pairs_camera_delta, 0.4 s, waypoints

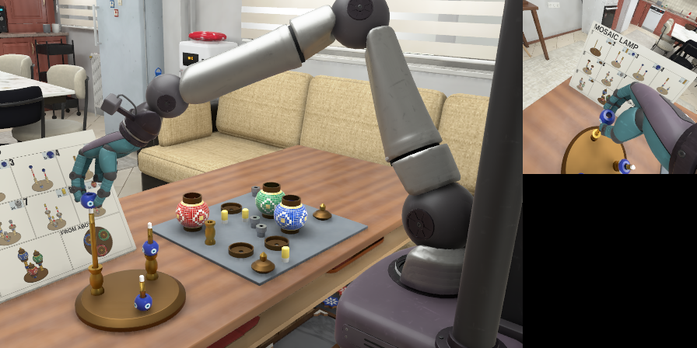R -312 42 962, -21 98 2, -87 -20 46, 25, tips 15 26 124, 24 66 125, 6 67 125, -10 43 56, -22 42 51. Base. Camera 566, 2 -95 -31

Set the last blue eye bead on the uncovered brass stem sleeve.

position x=-1 y=+63 z=+21 rotation rx=+0.1 ry=+0.0 rz=+0.1 grip=-15 thumb thumb_x=+1 thumb_y=+12 thumb_z=-3 index index_x=-1 index_y=-5 index_z=-1 middle middle_x=+0 middle_y=-6 middle_z=-2 ring ring_x=+0 ring_y=+0 ring_z=+0 little little_x=+1 little_y=-1 little_z=+1 | base forward=+0 left=+0 turn_left=+0.0
